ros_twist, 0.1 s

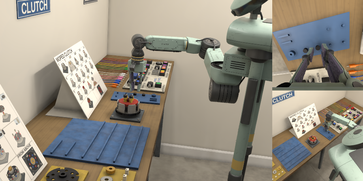R 702 -146 871, 0 0 -100, 99 13 0, 24. Base. Camera -13 1371 1426, 40 -86 -32, -89 -44 6

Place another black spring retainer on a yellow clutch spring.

twist: {linear: {x: 0.000, y: -0.001, z: -0.059}, angular: {x: 0.00, y: 0.00, z: 0.00}}
gripper: {position: 0.024}
cmd_vel: {linear: {x: 0.000, y: 0.000}, angular: {z: 0.00}}
